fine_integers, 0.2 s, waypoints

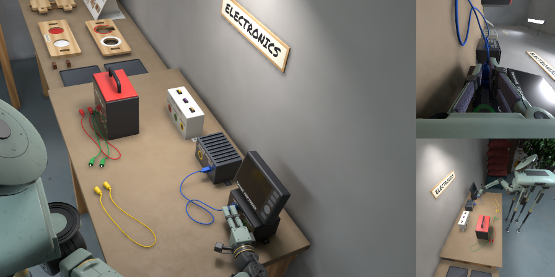R 767 10 45, 21 98 -2, -1 3 100, 13. Base. Camera 210 -703 1146, 39 64 -66, 89 -44 10
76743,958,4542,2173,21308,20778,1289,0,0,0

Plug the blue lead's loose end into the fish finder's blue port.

76975,952,4539,2277,21239,20720,0,50,-6,-1
